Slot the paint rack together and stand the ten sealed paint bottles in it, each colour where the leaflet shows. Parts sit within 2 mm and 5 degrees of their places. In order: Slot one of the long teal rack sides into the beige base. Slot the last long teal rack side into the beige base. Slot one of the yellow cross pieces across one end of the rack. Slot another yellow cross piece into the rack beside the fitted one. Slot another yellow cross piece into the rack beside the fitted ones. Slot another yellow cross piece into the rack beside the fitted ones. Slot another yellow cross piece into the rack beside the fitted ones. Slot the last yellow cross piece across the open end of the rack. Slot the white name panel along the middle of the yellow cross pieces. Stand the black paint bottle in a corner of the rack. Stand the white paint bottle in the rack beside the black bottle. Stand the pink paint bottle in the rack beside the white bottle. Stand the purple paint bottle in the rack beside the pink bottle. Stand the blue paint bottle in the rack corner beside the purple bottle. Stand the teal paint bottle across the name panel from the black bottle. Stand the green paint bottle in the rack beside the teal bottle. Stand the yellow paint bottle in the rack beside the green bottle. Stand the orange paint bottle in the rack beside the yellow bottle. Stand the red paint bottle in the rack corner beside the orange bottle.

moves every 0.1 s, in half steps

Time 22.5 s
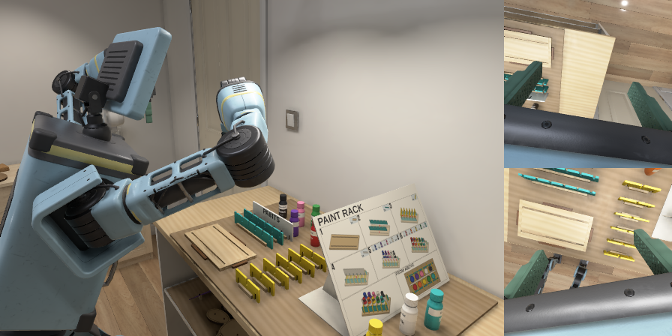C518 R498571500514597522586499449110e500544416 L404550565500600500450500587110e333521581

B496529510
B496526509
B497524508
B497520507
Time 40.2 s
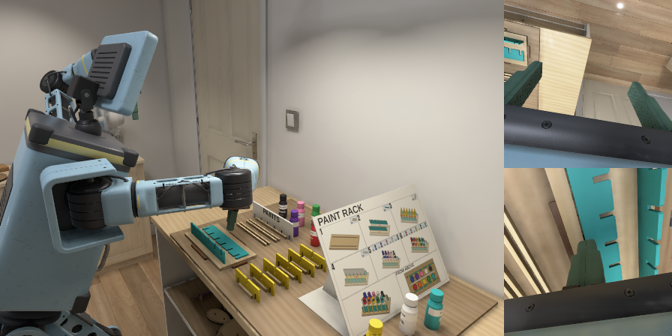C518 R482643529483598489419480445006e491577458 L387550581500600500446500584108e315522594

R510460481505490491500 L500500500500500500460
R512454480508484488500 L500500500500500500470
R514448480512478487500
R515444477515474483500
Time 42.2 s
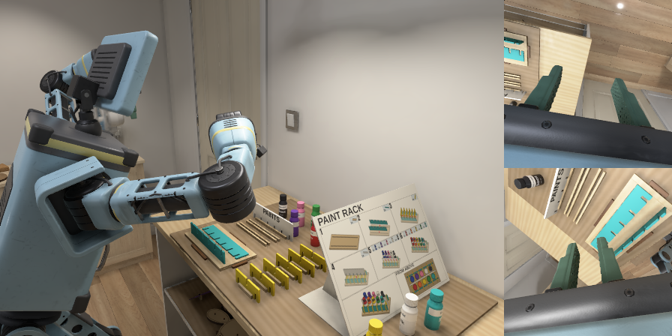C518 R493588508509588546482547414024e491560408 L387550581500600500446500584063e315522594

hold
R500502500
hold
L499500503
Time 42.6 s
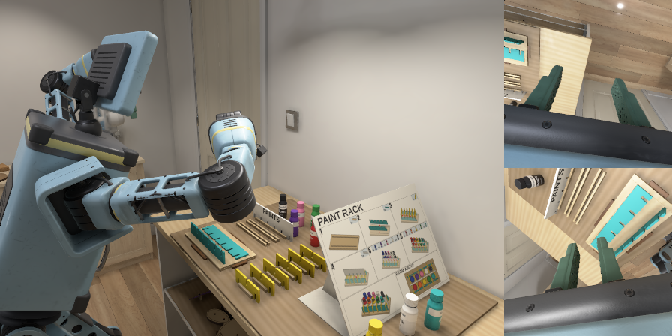C518 R493588508509588546482547414024e491560408 L387550581500600500446500584063e315522594

L498502505499496498500
L495504510499490498500
L493506516499486496500
L491508521497484497500
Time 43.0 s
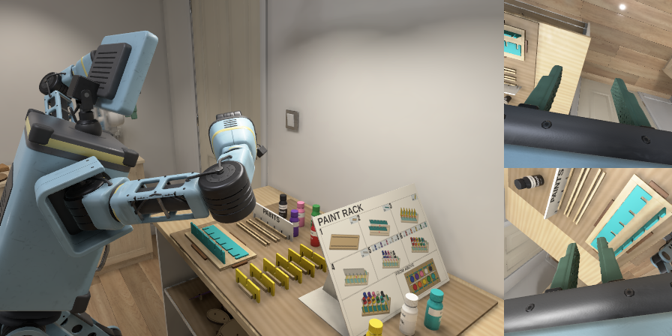C518 R494588508509588546482547414024e491560408 L386551583502600499440502580063e313523595

L487512527496480495500e478520504
L487516533495474493500e474524504
L484520536493470494500e473530508
L482524537491468495500e472536511
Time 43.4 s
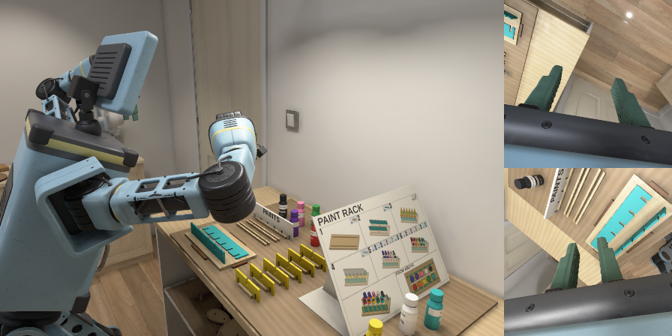C518 R493588508509588546482547414024e491560408 L383555591507600495425509566063e308529596

L483530539491466495500e471540514
L484536541489464494500e471546514
L486542540489462494500e474552515
L487548539487460494500e479558517
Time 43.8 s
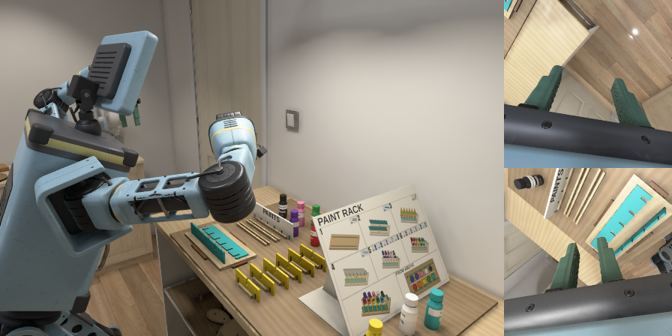C518 R493588508509588546482547414024e491560408 L379563599514598489411517542063e302539599

L490552536484460498500e481560518
L496558534482460498500e486566520
L503566529482460498500e491570521
L511570522480462499500e497570520
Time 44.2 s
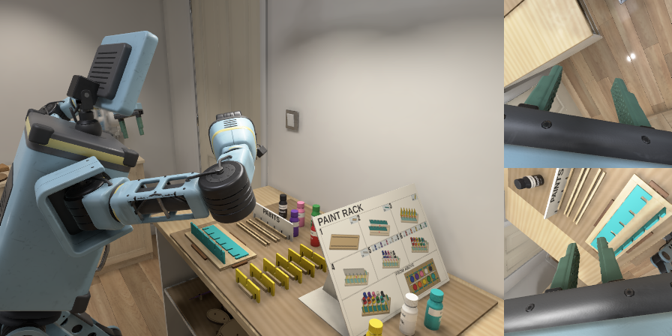C518 R493588508509588546482547414024e491560408 L379576606520596480403522510063e299553604

L518572514479464502500e507572523
L526574507480468504500e516572524
L536576499481470505500e525574527
L543576490481472507500e534574527
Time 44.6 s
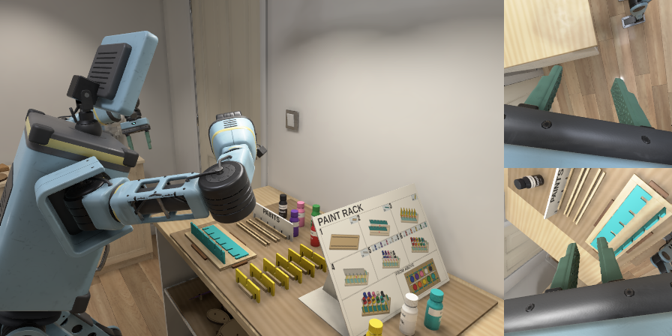C518 R493588508509588546482547414024e491560408 L386593607523593471403518483063e302569609

L550572480482474509500e544566526
L557568471485478510500e554562524
L563564464487482511500e561556523
L567562457488484513500e564550520
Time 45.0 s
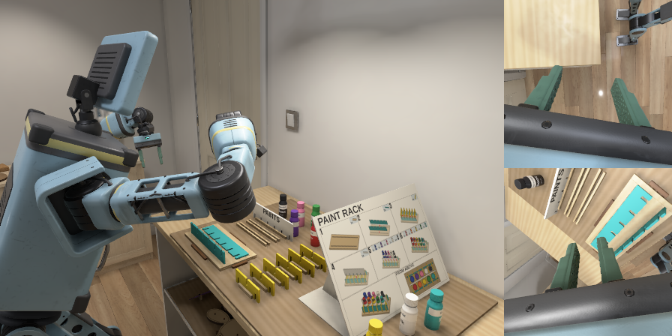C518 R493588508509588546482547414024e491560408 L398607601520591464406507467063e314583614

L568556450492484512500e571542517
L566548444494488513500e572534515
L564544438499490513500e580524514
L561538437503490514500e582514511
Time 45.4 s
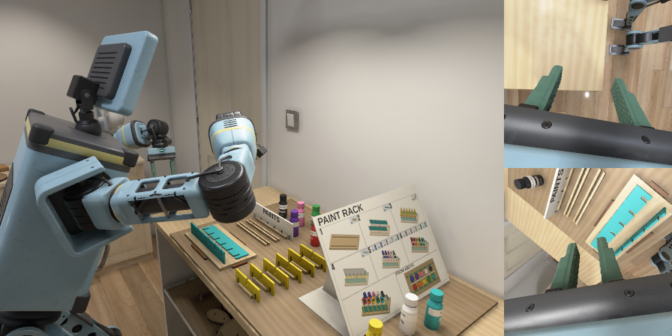C518 R493588508509588546482547414024e491560408 L411617590514591462409497459063e330591617

L557534437505492513500e580508507
L551532439507494512500e581502503
L546528441511494511500e577498500
L542526443513494510500e575490499
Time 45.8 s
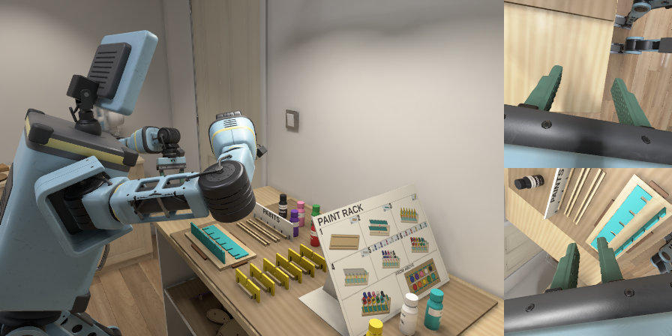C518 R494588508509588546482547414024e491560408 L423624575506595469412490453063e348592618

L535524446514496509500e572482498
L530522452516496507500e567478495
L526520457517496504500e561480491
L520518464517496504500e556480489
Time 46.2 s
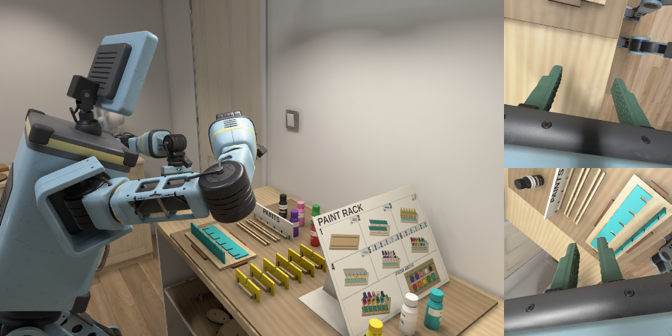C518 R493588508509588546482547414024e491560408 L429629566502598479414491450063e363588617

L516516470517496504500e551478488
L514514475516496502500e547478488
L513512478515496500500e542478488
L510512481513498501500e535478491
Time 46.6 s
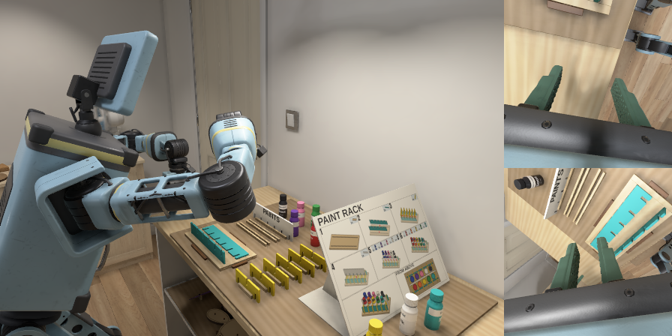C518 R493588508509588546482547414024e491560408 L432632560500600493416496446063e373583614

L508510486511498500500e529480491
L505506491509498501500e522484491
L504504494506498500500e515488494
L503504497506498500500e511492496
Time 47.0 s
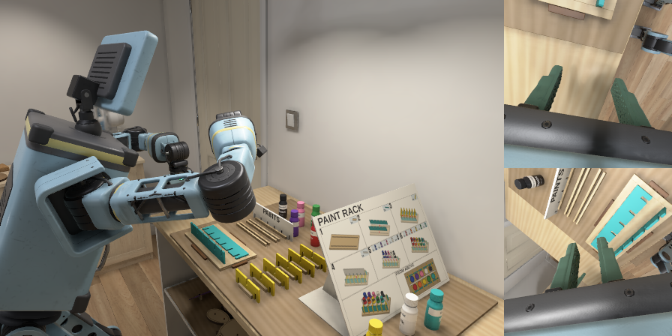C518 R493588508509588546482547414024e491560408 L433634558500600499417499444063e378579612

Le507496497
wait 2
L500500500
hold
L502502499
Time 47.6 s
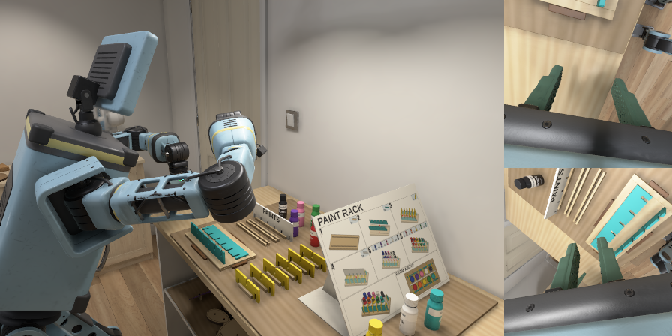C518 R493588508509588546482547414024e491560408 L433634558500600500417500444063e379579612

L512502493
L525504488
L545504478
L563506469
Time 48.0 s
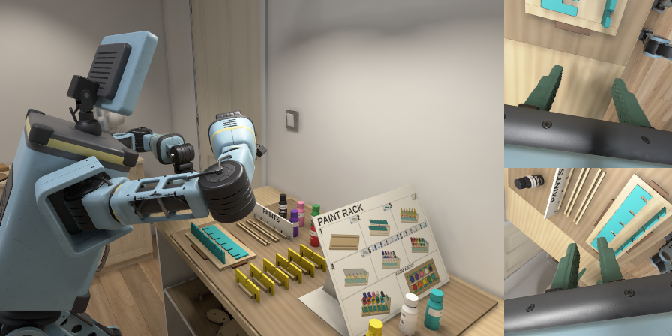C518 R493588508509588546482547414024e491560408 L441635555500600500417500444063e384580609

L579508460
L587510459
L583510461
L572508465
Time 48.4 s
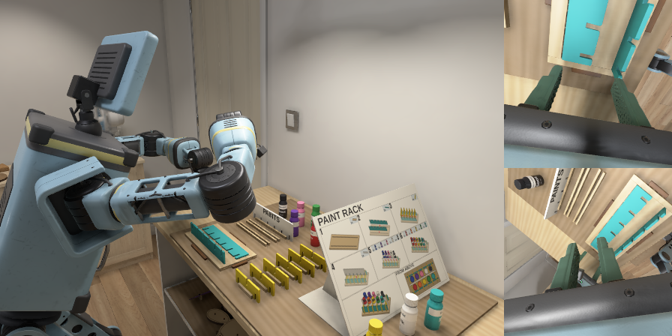C518 R494588508509588546482547414024e491560408 L456637547499600500417499444063e399581598

L553506475
L535504484
L519502493
hold
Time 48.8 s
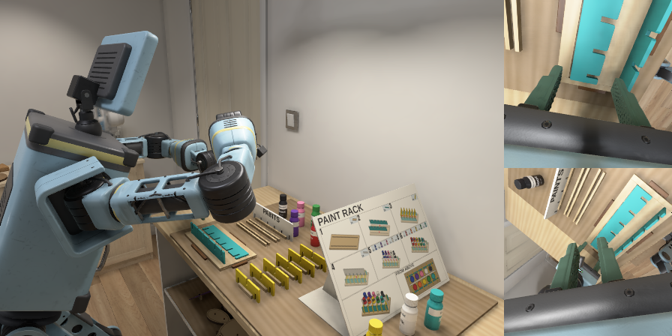C518 R493588508509588546482547414024e491560408 L465638543499600500417500444063e406582592

hold
hold
L499514498
L499532498
L499550496499502498500
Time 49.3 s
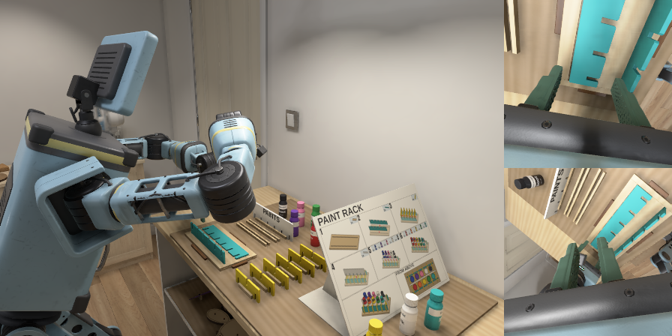C518 R493588508509588546482547414024e491560408 L464641543500600500417500444063e406583592

L501556497
L499550498
L500538500
L500518500
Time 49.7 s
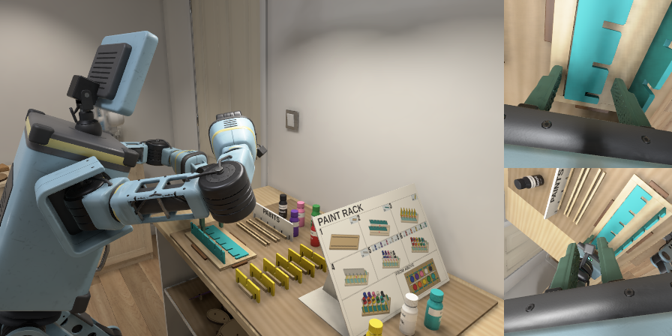C518 R493588508509588546482547414024e491560408 L464651542500600500416500445063e405589591

L500506500
hold
hold
L500502500
L500506500
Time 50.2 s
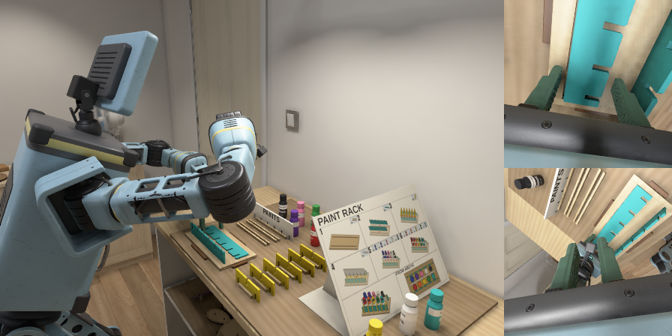C518 R493588508509588546482547414024e491560408 L464652542501600500416501445063e405589591

L500508500
L500510500
L500510500
L500500500
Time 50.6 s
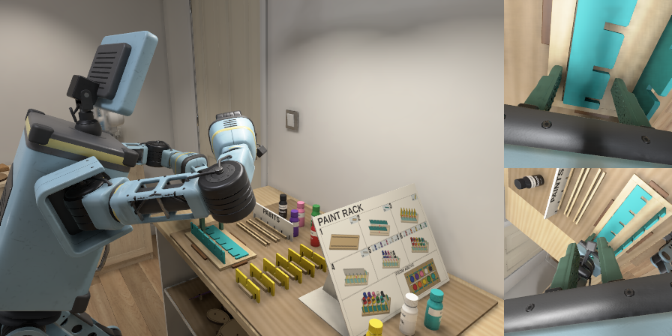C518 R493588508509588546482547414024e491560408 L464653542501600500417500445063e405590591

hold
hold
hold
hold
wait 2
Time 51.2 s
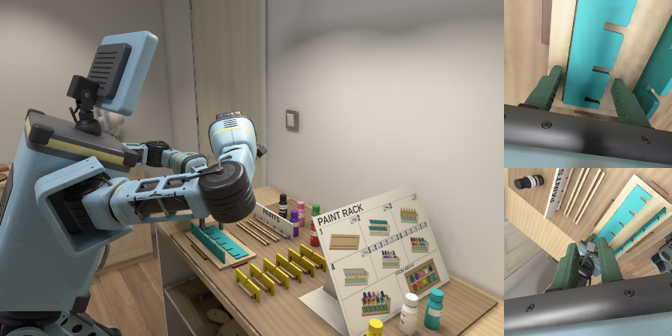C518 R493588508509588546482547414024e491560408 L464653542501600500417500445063e405590591

L500500500500500500460
L500500500500500500460
L500500500500500500460
L500500500500500500460
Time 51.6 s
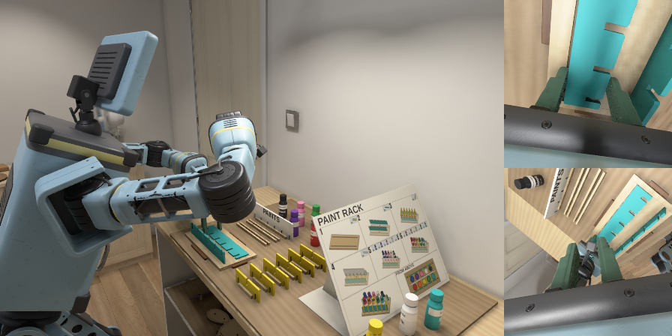C518 R493588508509588546482547414024e491560408 L464653542501600500416500445049e405590591

L500498500500500500490
L500486500500500500490
L500470500500500500490
L502458499498498501500
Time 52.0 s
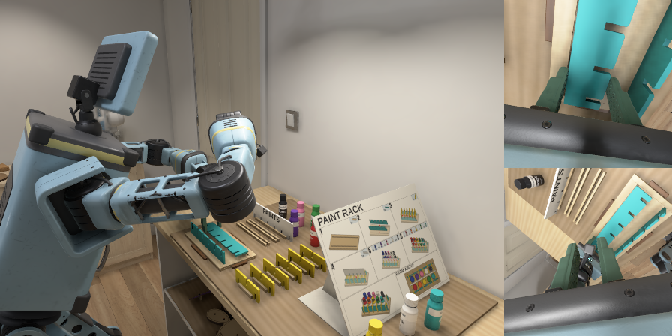C518 R493588508509588546482547414024e491560408 L464649542500600500417500445049e405589591

L501454497497496503500
L498460494495492509500
L499468492490488513500
L499474492486484518500
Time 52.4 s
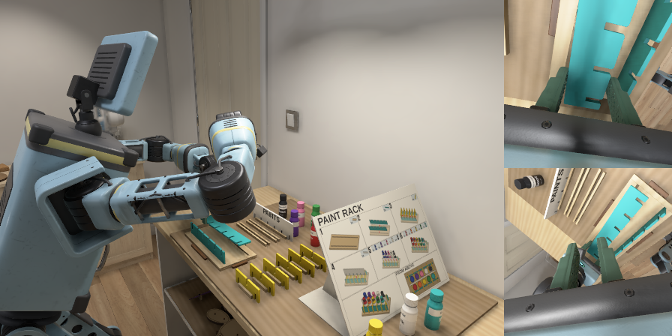C518 R493588508509588546482547414024e491560408 L464641541493600494421491439049e406585591

L498474490483482522500
L497472488480480521500
L496472489480478521500
L496472489478478521500
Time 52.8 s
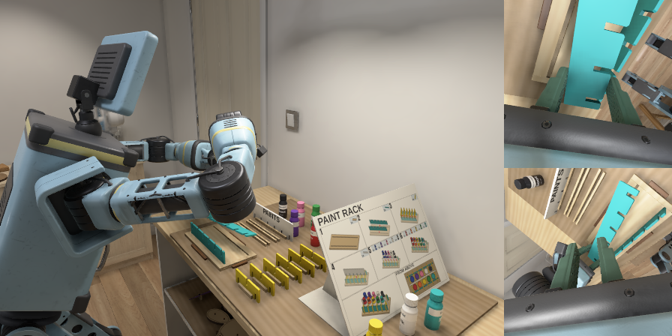C518 R493588508509588546482547414024e491560408 L463635539480595478434470431049e408585589

L499472487478478520500
L499472487477478518500
L499472487477478518500
L500472489475480518500
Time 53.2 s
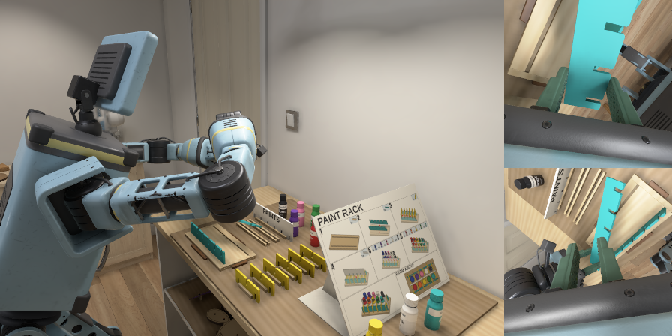C518 R493588508509588546482547414024e491560408 L463629536472586458451450429049e408587588

L502470489474480517500
L501470487474478515500
L501470487473478513500
L504470488473478513500
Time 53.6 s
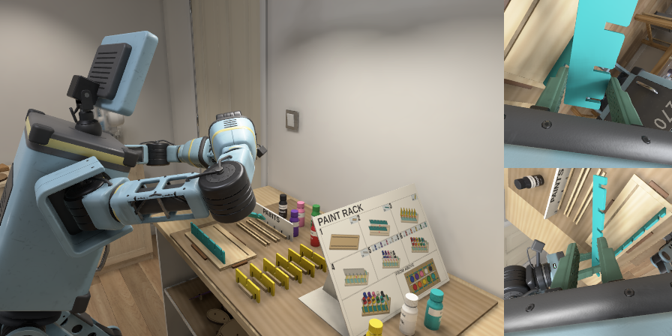C518 R493588508509588546482547414024e491560408 L464622533472573438469431434049e406590589

L505470490473478513500
L504470488472478511500
L504470488473480508500
L503472490474482506500
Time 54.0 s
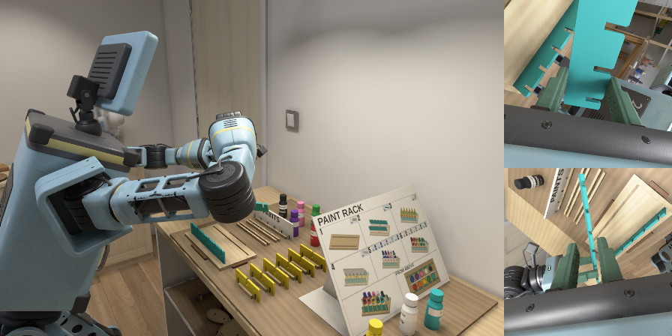C518 R493588508509588546482547414024e491560408 L465616531477556421484417446049e403594592

L503474492478484504500
L503476492484488504500
L504478494490494502500
hold
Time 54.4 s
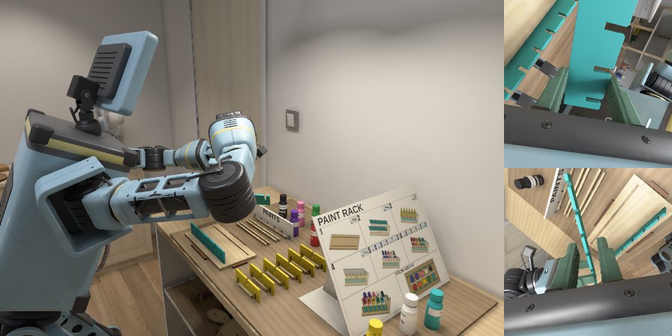C518 R493588508509588546482547414024e491560408 L465611530482547414490412454049e401597593

hold
L500500500
hold
R499502503500500500503 L500498500500498500500
R492510512
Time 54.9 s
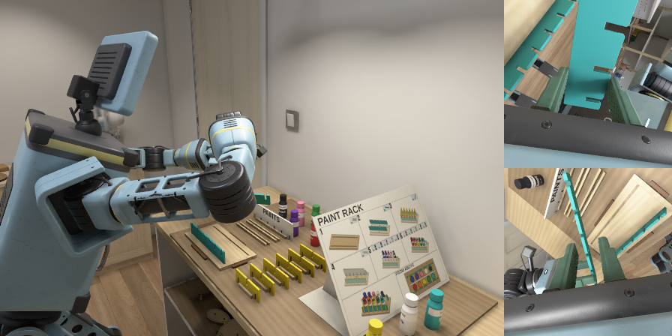C518 R493588508509588546482547414027e491560408 L465611530483547414490412454049e401597593

R483518522 L500500500500500500500
R475530535
R471540546
R470548550
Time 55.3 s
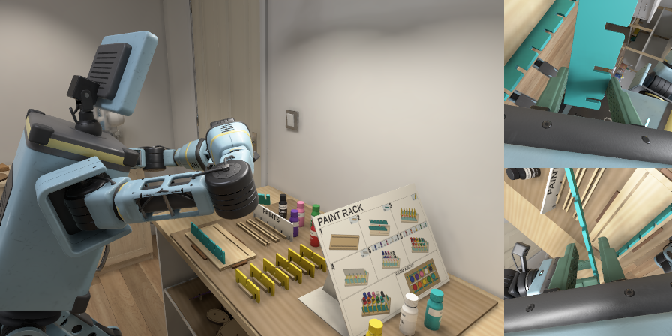C518 R488596517509588546482547414027e493561415 L465611530482547414490412454049e401597593

R476552548
R487554539
R498550529e505516524
R503538518 L500500500
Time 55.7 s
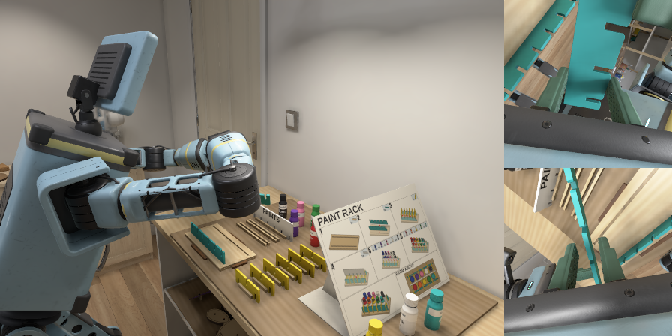C518 R486607524509588546482547414027e495565423 L466611530482547414490412454049e401597593

R503524512
R500512506
hold
R500500500
R500500500500500500473
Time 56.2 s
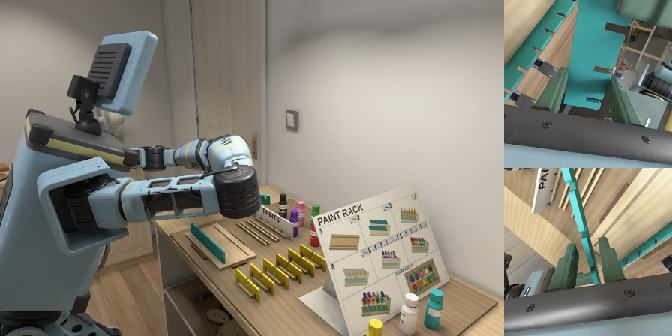C518 R486609526509588546482547414027e495566424 L465611530483547414490412454049e401597593

hold
hold
hold
hold
hold
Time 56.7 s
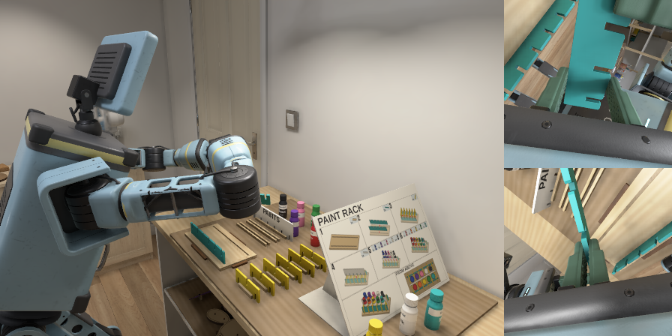C518 R486609526509588546482547414005e495566424 L465611530483547414490412454049e401597593

L500500500500500500521
hold
hold
hold
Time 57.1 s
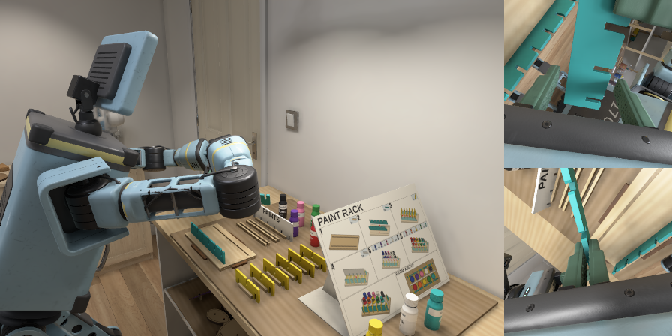C518 R486609526509588546482547414005e495566424 L465611530483547414490412454070e401597593

L500496506
L504490520
L506482536
L506474549
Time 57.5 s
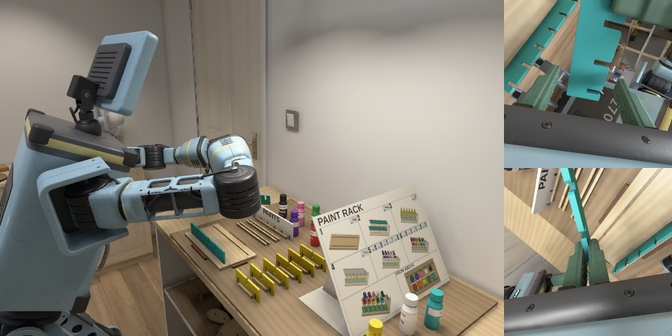C518 R486609526509588546482547414005e495566424 L466608535483547414490412454070e401595594

R501506502500502500500 L492468561504500499500
R501514502496506501500 L469466570507498495500
R499522503490512502500 L452470570512492491500
R498524505486516503500 L448476564519488484500
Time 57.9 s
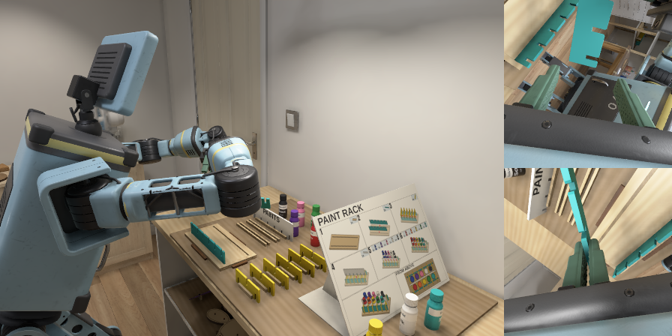C518 R486612526510590543478544413005e495567427 L461602548487552416488415449070e393591602

R497528503483522505500 L450480558524488480500
R498532501477526507500 L453482555528486478500
R499532503476528509500 L452482553529486480500
R497532503476528509500 L452482553529486482500e418466538
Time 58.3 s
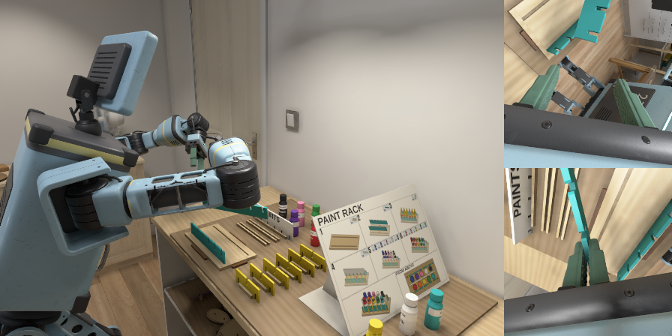C518 R486619527511596524457526414005e495566436 L449597561507570429482431430070e376586612

R496532501477530511500 L452482553529486482500
R496532501479528512500 L452482553529486482500
R496532501480528514500e493502542 L455482554530486484500
R494532502480528514500e492506544 L453482555531486486500
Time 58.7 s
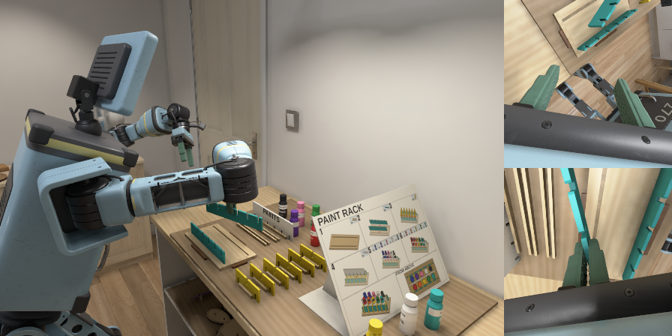C518 R485626527504600506437507422005e494568446 L439594573523582448483451414070e359579618

R493530505481528516500 L453480555533486485500
R493534505481528518500 L451480556533484485500
R493530505483528517500 L451478556532484488500
R493530503485526517500 L451478556532486489500
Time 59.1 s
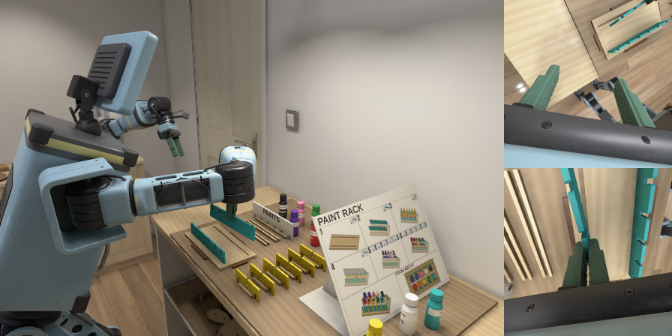C518 R483633528491599493423488437005e492572454 L428589585537589473490475404070e343575620

R493532505488522513500 L451478556532486489500
R494536507491516510500 L449478556534486489500
R496536506496510506500 L449478556535486491500
R499536503 L449476556534486493500
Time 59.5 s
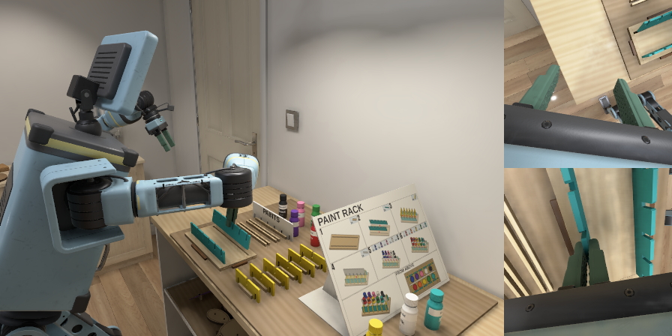C518 R482640529483598489418480446005e491577459 L419585596545589497498498400070e329572619

R502526499 L449476556534484493500
L447476557534484493500
L445476558530488495500
L445474556525490497500
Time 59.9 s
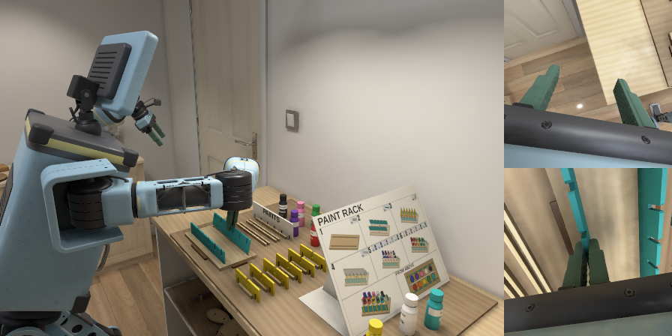C518 R482644529483598489418480446005e491579459 L407580608549584523509521403070e316571615

L452478547517492500500
R500500500 L466486533
L481492518
L492498507500500500500
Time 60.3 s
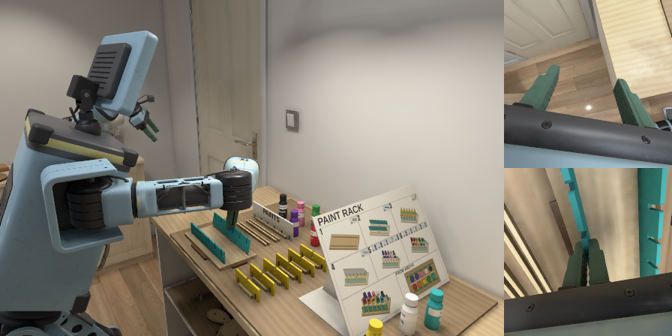C518 R482643529483598490418480446005e491579459 L399576616548582531513529405070e308571612

hold
hold
hold
R499506503
R499512503501500502500
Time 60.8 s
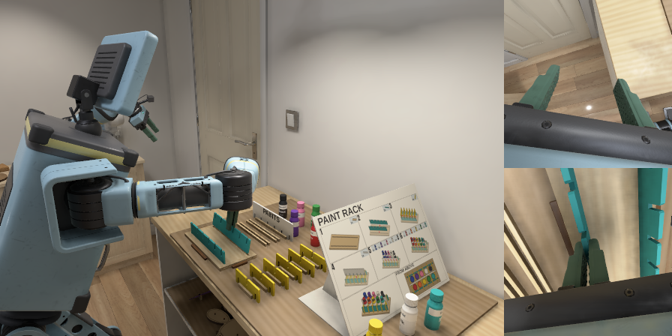C518 R482644530483598490418480446005e491579459 L399577616548582531513529405070e308571612

R500514500
R502510499500500500500
R501508502
R501508502503500497500
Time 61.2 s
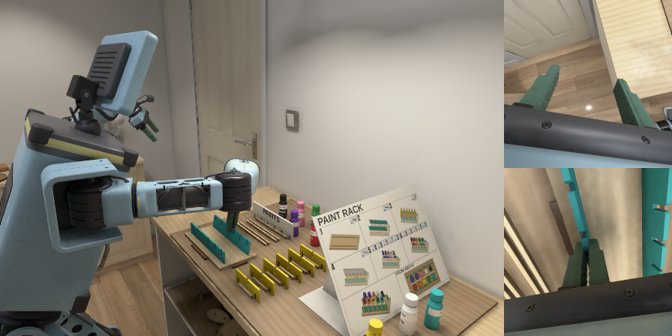C518 R482646530483598489418479447005e491580459 L399577616548582531513529405070e308571612

R500510500510500487500
R497512497516500481500
R494508496515500479500
R494510496512500480500
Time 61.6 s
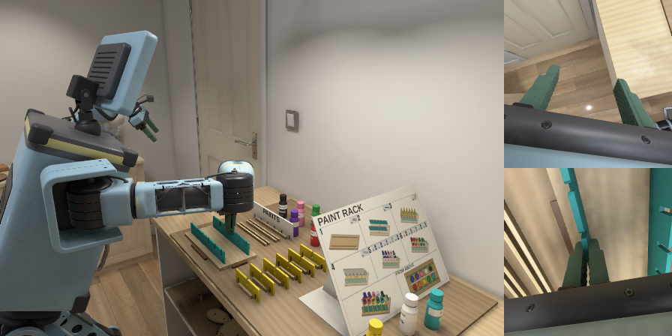C518 R482647529495600498416494445005e492579455 L399576616548582531513529405070e308571612

R497508497506500489500
R500506500
R500506500
hold
